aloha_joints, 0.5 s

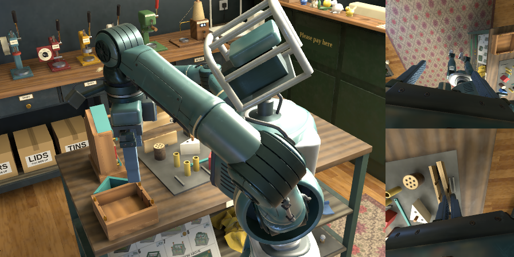R joints 82 85 -90 51 -86 84 -65, 331 -723 139, 1 0 -100, 51 -86 1, 7. L joints 162 41 -119 91 -38 112 -133, 327 228 535, 0 0 -100, 0 -100 0, 110. Torso joints 488. Base. Camera 257 877 935, -5 -88 -48, -100 9 -5
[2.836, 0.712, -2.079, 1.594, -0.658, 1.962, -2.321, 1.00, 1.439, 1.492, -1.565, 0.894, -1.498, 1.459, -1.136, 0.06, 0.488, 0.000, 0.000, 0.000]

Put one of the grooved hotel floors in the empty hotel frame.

[2.836, 0.712, -2.079, 1.594, -0.659, 1.962, -2.321, 1.00, 1.457, 1.625, -1.520, 1.262, -1.541, 1.506, -1.263, 0.00, 0.488, 0.000, 0.000, 0.000]
